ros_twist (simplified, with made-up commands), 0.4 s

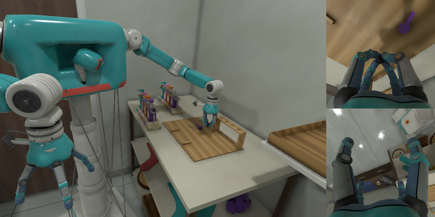R 486 -202 214, 0 0 -100, 0 100 0, 126, tips 0 -73 123, 72 0 123, 0 72 123, -72 0 123. L 392 540 85, 0 0 -100, -94 34 0, 12, tips 0 11 123, 14 0 123, 0 -14 123, -12 0 123. Base. Camera 867 -232 542, -68 62 -40, 66 75 4

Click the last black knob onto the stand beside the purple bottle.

right_twist: {linear: {x: 0.000, y: 0.000, z: 0.000}, angular: {x: 0.00, y: 0.00, z: 0.00}}
right_gripper: {position: 0.126}
right_thumb: {thumb_x: 0.000, thumb_y: 0.000, thumb_z: 0.000}
right_index: {index_x: 0.000, index_y: 0.000, index_z: 0.000}
right_middle: {middle_x: 0.000, middle_y: 0.000, middle_z: 0.000}
right_ring: {ring_x: 0.000, ring_y: 0.000, ring_z: 0.000}
left_twist: {linear: {x: -0.148, y: 0.034, z: 0.195}, angular: {x: -0.02, y: 0.01, z: 0.54}}
left_gripper: {position: 0.000}
left_thumb: {thumb_x: 0.000, thumb_y: 0.000, thumb_z: 0.000}
left_index: {index_x: 0.000, index_y: 0.000, index_z: 0.000}
left_middle: {middle_x: 0.000, middle_y: 0.000, middle_z: 0.000}
left_ring: {ring_x: 0.000, ring_y: 0.000, ring_z: 0.000}
cmd_vel: {linear: {x: 0.000, y: 0.000}, angular: {z: 0.000}}
